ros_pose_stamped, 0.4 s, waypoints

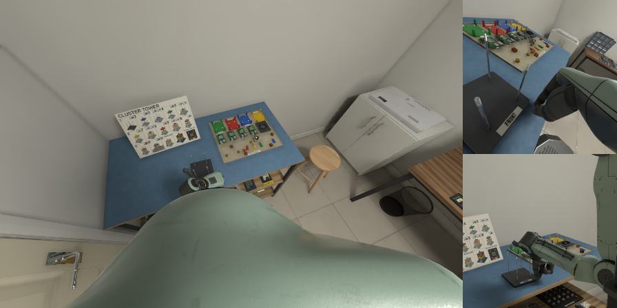R 450 17 43, 20 6 -98, 28 -96 -1, 0, tips 19 46 149, 23 61 150, 8 52 87, -13 48 78. Base. Camera 97 -14 893, 52 -11 -85, -20 -98 0
pose: {position: {x: 0.4504, y: 0.0167, z: 0.0430}, orientation: {x: -0.984, y: -0.140, z: -0.105, w: 0.018}}
gripper: {position: 0.0000}
thumb: {thumb_x: 0.0191, thumb_y: 0.0456, thumb_z: 0.1489}
index: {index_x: 0.0231, index_y: 0.0615, index_z: 0.1502}
middle: {middle_x: 0.0078, middle_y: 0.0524, middle_z: 0.0873}
ring: {ring_x: -0.0135, ring_y: 0.0484, ring_z: 0.0779}
base: {forward: 0.0000, left: 0.0000, turn_left: 0.000}

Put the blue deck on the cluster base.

pose: {position: {x: 0.4516, y: 0.0175, z: 0.0379}, orientation: {x: -0.984, y: -0.140, z: -0.105, w: 0.018}}
thumb: {thumb_x: 0.0191, thumb_y: 0.0506, thumb_z: 0.1469}
index: {index_x: 0.0231, index_y: 0.0605, index_z: 0.1492}
middle: {middle_x: 0.0078, middle_y: 0.0524, middle_z: 0.0843}
ring: {ring_x: -0.0135, ring_y: 0.0494, ring_z: 0.0749}
